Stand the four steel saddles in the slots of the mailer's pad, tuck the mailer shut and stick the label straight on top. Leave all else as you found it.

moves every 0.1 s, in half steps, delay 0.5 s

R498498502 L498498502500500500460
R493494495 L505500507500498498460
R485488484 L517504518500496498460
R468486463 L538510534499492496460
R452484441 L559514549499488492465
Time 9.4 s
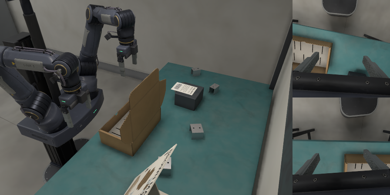C537 R429648419500600500540500592110e352584434 L476631481500600500540500592110e433585545

R440488427 L575518563498484488500
R437496423 L582518570498482488500
R447502436 L584520572500482488500
R462502453 L586520571500482488500
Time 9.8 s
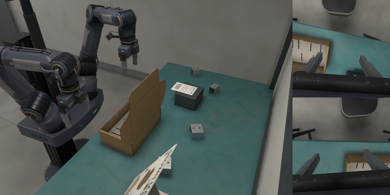C537 R426647415500600500540500592110e350584434 L480632484501600500537499593079e433585547

R477502473 L584520572498482488500
L587518573498482488500
L587520573498482488500
L586522571500482488500
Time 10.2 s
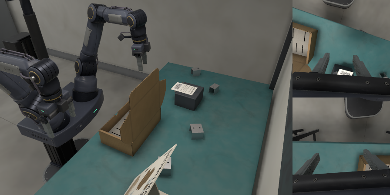C537 R414646400500600501540499592110e345584436 L496636498509600500525498597058e435585552

L584524572500482486500
L584524572500482486500
L582524570498482488500
L584528572498482488500
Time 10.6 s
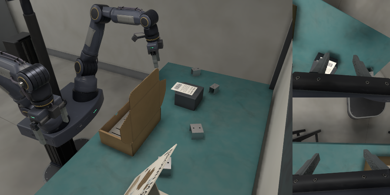C537 R412646396500600500540500592110e345584437 L514641512517599501513497599058e439587554

L584532570498482488500
L582536570500482486500
L577540567500482486500
L573542561498484488500
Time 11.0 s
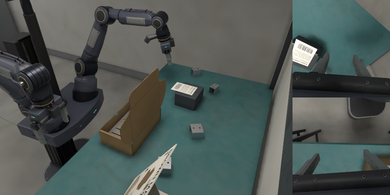C537 R412646396500600500540500592110e345584437 L532646527525597503500497600058e445590555

L559538549498486490500
L540526534499490492500
L519512517
hold
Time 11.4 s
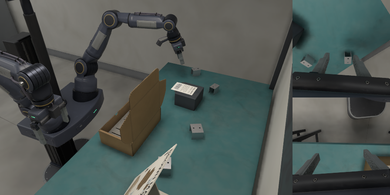C537 R412646396500600500540500592110e345584437 L547652539531595506488498599058e451594555

hold
hold
L498498500
hold
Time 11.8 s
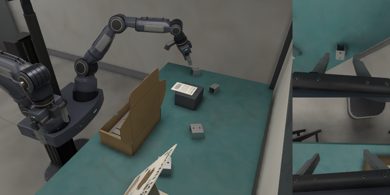C537 R412646396500600500540500592110e344584437 L558660548536593508479500598058e459601556

hold
R496498501 L496498501
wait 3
L515504504
L533512505
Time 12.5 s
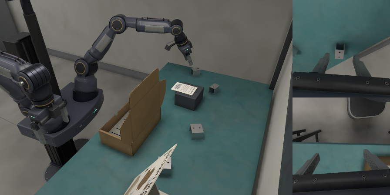C537 R412646396500600500540500592110e344584437 L559660549537593508479500598058e459601556

L550532508
L556546509
L542558508
L523558504
L507544503
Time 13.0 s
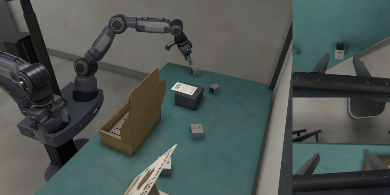C537 R411646396500600500540500592110e344585437 L560660549537593508480500598058e462604555

L500530500
L498510500
L498502500
hold
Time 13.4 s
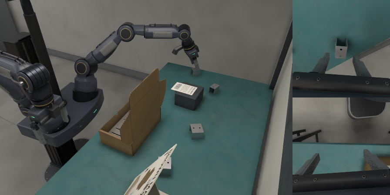C537 R412646396500600500540500592110e344585437 L570671550536593508479500598058e471614554

L498498500500498500460
L498498500500498500460
L498498500500500500460
hold
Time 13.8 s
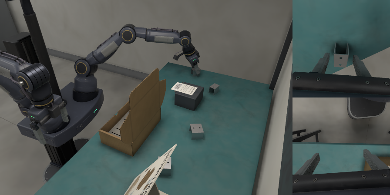C537 R412646396500600500540500592110e344585437 L571676550537593508480500598058e471614554

L498498502500500500460
L498498500500500500462
hold
hold
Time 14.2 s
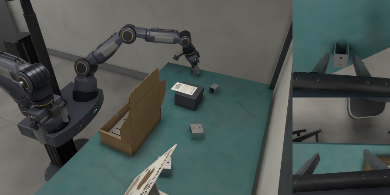C537 R412646396500600500540500592110e344585437 L571676550536593508479500598053e472615553

L496496501
L492486501
L488472502
L480452499
L468438493
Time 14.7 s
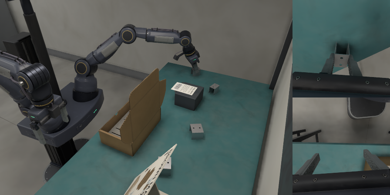C537 R412646396500600500540500592110e344585437 L571676550536593508479500598031e472615553

L456434477500498498500
L445442460498498498500
L438456439498498498500
L434464428496498499500
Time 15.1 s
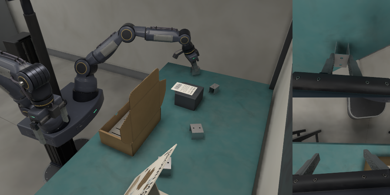C537 R412646396500600500540500592110e344585437 L569671550536593508479500598031e469612554

L432470418496500499500
L430472416496502499500
L430476414498506498500
L430476414498508498500
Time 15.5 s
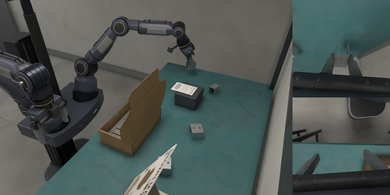C537 R412646396500600500540500592110e344585437 L559660543538592507478501598031e459601553

L432476414496512499500
L432476414496514499500
L432478414498516498500
L434480413500518500500
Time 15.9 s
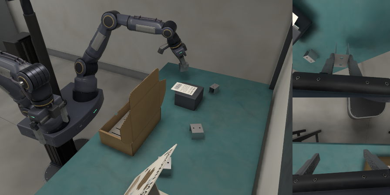C537 R412646396500600500540500592110e344585437 L545654525539592505479504598031e449593550

L433482411500520500500
L433484411500522500500
L431486412500522500500
L433488409500524500500
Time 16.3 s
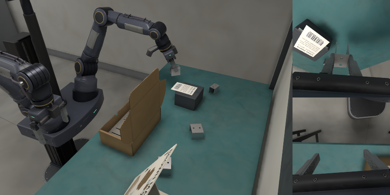C537 R412646396500600500540500592110e344584437 L531650507541591499489506599031e441588549

L435490409500524500500
L437494407500526500500
L437496409502528500500
L438502407504528499500
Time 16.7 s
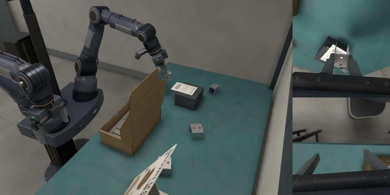C537 R412646396500600500540500592110e344584437 L517647489540591493504506600031e436586546

L443510408504528501500
L447520407504528501500
L456530412504526501500
L463534421504524501500
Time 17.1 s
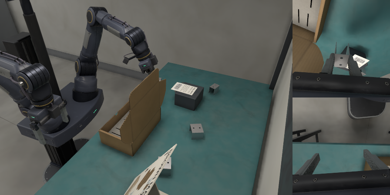C537 R411646396500600500540500592110e344584437 L505645469538591487522505597031e435586540

L474528441502520502500
L484518462502514500500
L491508481
hold
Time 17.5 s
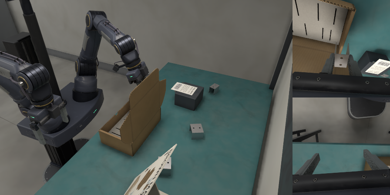C537 R411646396500600500540500592110e344584437 L494649450535592483540501592031e435589528

hold
hold
hold
hold
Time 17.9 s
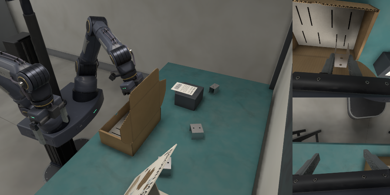C537 R411646396500600500540500592110e344585437 L490654440533593482550500587031e437593522

L499498504
L499498506
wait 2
L500498502
hold
L500502502
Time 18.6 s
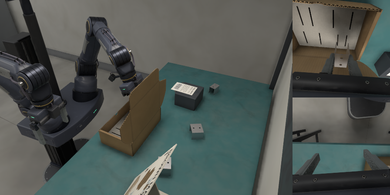C537 R411646396500600500540500592110e344584437 L490654441533593482549500587031e437593522

L504510499
L508524497
L512540496
L512548496
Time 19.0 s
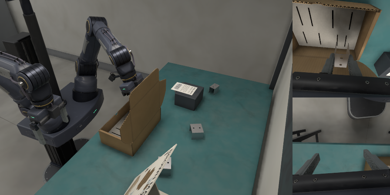C537 R411646396500600500540500592110e344584437 L490654441533593482549500587031e437593522

L510548496
L506538499
L502526502
L500512502
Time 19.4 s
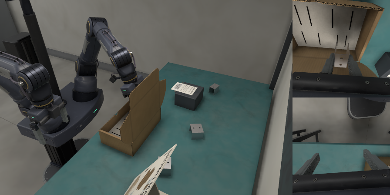C537 R411646396500600500540500592110e344584437 L492658440533593482549500587031e438594520

hold
hold
hold
L498500502
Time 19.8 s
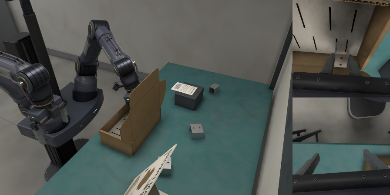C537 R411646396500600500540500592110e344584437 L494667439533593482549500587031e440596518

L498502500
L498508500
L500514500
L502520500
L504520499
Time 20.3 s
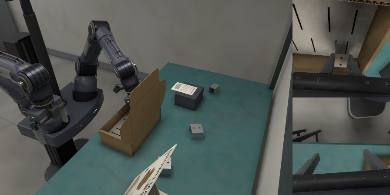C537 R411646396500600500540500592110e344585437 L494668439533593482549500587031e440596518

L502516502
L502510502
hold
L500500502
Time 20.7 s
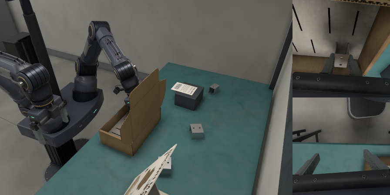C537 R411646396500600500540500592110e344584437 L494671438533593482549500587031e440597517

hold
hold
L498498502500500500511
hold
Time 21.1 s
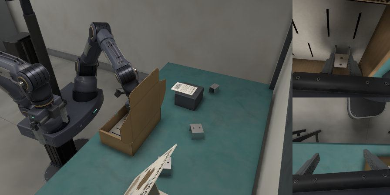C537 R411646396500600500540500592110e344584437 L494674438533593482549500587031e441598516

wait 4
R496496499 L498492502
R492492489 L497480505
R486488474 L495458505
R479490455 L493436507
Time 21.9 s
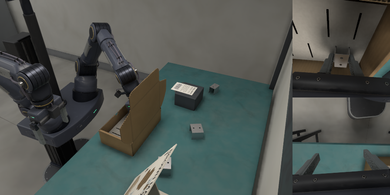C537 R411646396500600500540500592110e344584437 L494674438533593482549500587042e441598516

R472496442 L488422512
R472502438 L479420522
R475506445 L468430540
R480506461 L453450560
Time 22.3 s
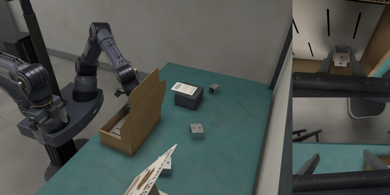C537 R411645394500600500540500592110e345584437 L494672438533593482549500587042e440597517

R486504478 L441468576
L437488585
L431500590
L431508590
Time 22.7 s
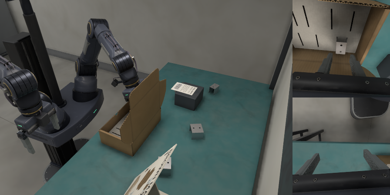C537 R405645382500600501540499592110e348584435 L491657441533593481549500587042e436592523

L433512588
L437514585
L447512571
L462506551
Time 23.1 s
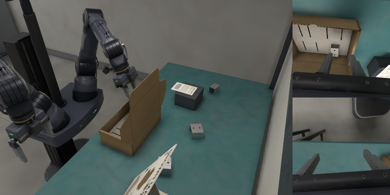C537 R403646378500600500540500592110e350584435 L479651456533593481550500587042e428584541

L476504530
L490500514
L497500505
hold
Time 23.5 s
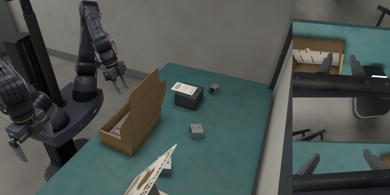C537 R403646378500600500540500592110e350584435 L466654474533593481549500587042e421581558

hold
hold
hold
hold
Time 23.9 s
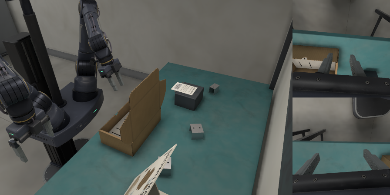C537 R403646378500600500540500592110e350584435 L462655479533593482549500587042e420581562

hold
B503501499
B513504496
B526509491
B540514486
R507498503 B551517482
B557519480
B558520479
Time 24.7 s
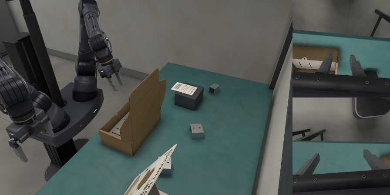C537 R404646378500600500540500592110e351584435 L462655479533593482550500587042e422581562

B558520479
B553517481
B546515484
B535512488
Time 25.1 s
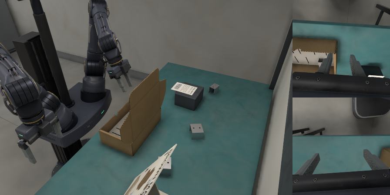C537 R417646375500600500544500590110e368584434 L479655473532593480553500585042e444581557

B520507493
hold
hold
R498500500
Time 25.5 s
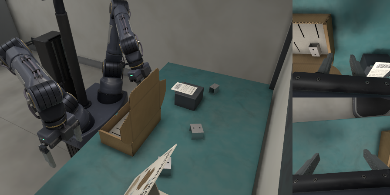C537 R433646370500600500549500587110e387584432 L501655465530593479558500582042e470581551

hold
hold
hold
hold
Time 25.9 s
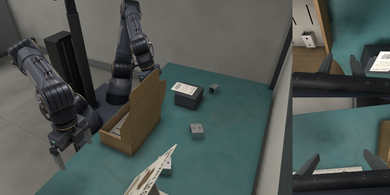C537 R438646369500600500550500586110e391584431 L507655462530593478559500580042e476581550

L504500510500508498538
L509500519499516496500
L520502533499530494500
L527502542499542494500
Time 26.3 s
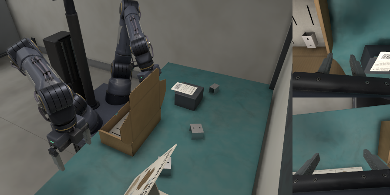C537 R438646368500600500550500586110e391584431 L508655461530593478559500580042e476581549

L536498545501550492500
L541494540503552491500
L544490532503554491500
L546488521505556491500
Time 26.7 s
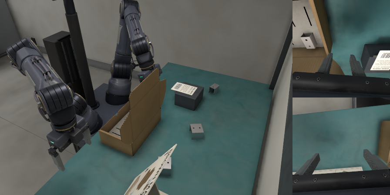C537 R438646368500600500550500586110e391584431 L509655464530592476565499576052e475582554

L543484505505554491500
L543484493507556491500
L542484481507556491500
L538484474507556493500
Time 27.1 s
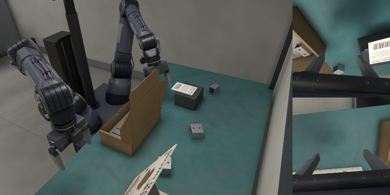C537 R438646368500600500550500586110e391584431 L517655472524591467588494548080e474583563

L533484466507556493500
L531488463507554493500
L526490459507554493500
L526494457507556495500
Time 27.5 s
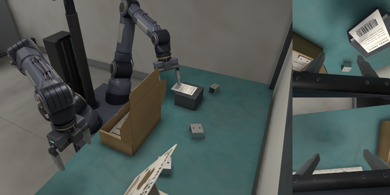C537 R438646368500600500550500586110e391584431 L526652472515591462599488510080e477583559

L521496456505556495500
L519502454505554495500
L517504453505554495500
L516508451505556495500
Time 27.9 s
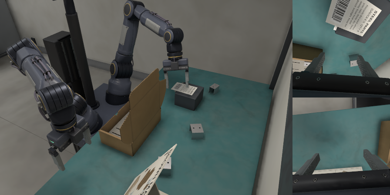C537 R438646368500600500550500586110e391584431 L533649465505593463594484471080e485584547

L515514453503554495500
L512518451501556496500
L512522451501556494500
L511526454499554494500
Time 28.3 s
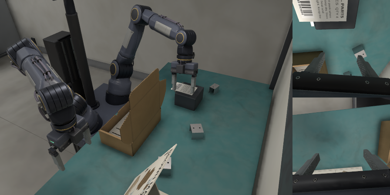C537 R438646368500600500550500586110e391584431 L538649455494594468575483436080e495588535

L507530456497552494500
L506530461497546496500
L505524471497536496500
L503516479498524498500
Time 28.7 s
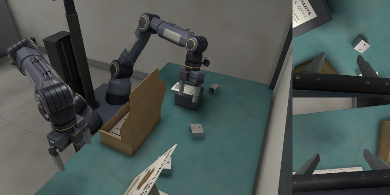C537 R438646368500600500550500586110e391584431 L541652445485596475544484412080e504596521

L501506494498512498500
hold
hold
hold
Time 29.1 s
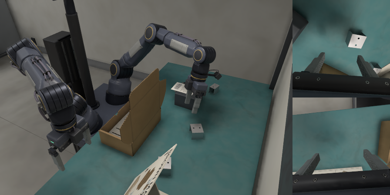C537 R438646368500600500550500586110e391584431 L543658436480596480510482402080e510605511

L503508491
L508520476
L514538459
L517550453
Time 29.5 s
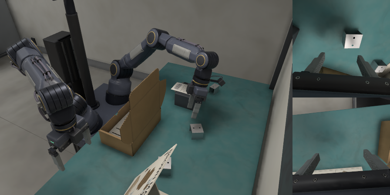C537 R438646368500600500550500586110e391584431 L543660434479596481501481402080e511606510

L514556459
L510552472
L504536487
L500522498
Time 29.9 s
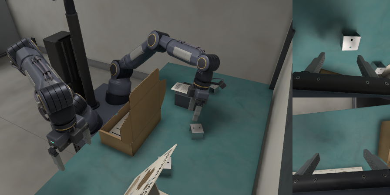C537 R438646368500600500550500586110e391584431 L545664429479596481502481402080e512611504

L500510502
hold
hold
L499496504500500500460
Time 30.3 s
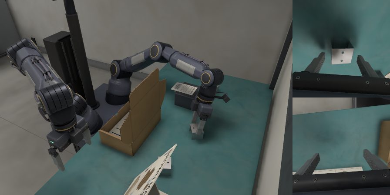C537 R438646368500600500550500586110e391584431 L547675422479596481502481402080e514619498

L499496504500500500460
L498498502500500500460
L498500502500500500460
L498500502500500500460
L498500502500500500490
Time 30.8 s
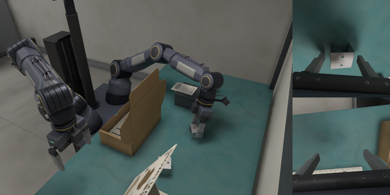C537 R438646368500600500550500586110e391584431 L547676422479596481502481402080e514619498

L498498502500500500490
L497488507500500500490
L492472511
L487448520
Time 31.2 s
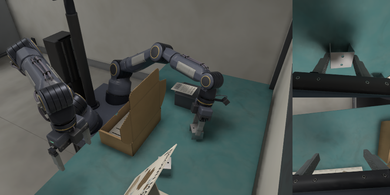C537 R438646368500600500550500586110e391584431 L547676422479596481502481402056e514619498

L484434529500496500500
L488432540500486500500
L491440548502478500500e479446544
L499452557502470502500e477448548
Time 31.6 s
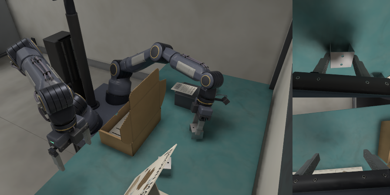C537 R438646368500600500550500586110e391584431 L547674423479596482502482402055e514618499

L502462561504464501500e480454552
L504464564504460501500e479456556
L498466565504460501500
L492468562505460503500
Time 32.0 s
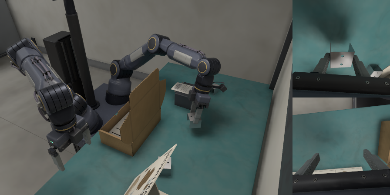C537 R438646368500600500550500586110e391584431 L544661430481596480510482402055e510608506

L486468563507460503500
L481468562506460501500
L479470560506460501500
L473472557506460501500
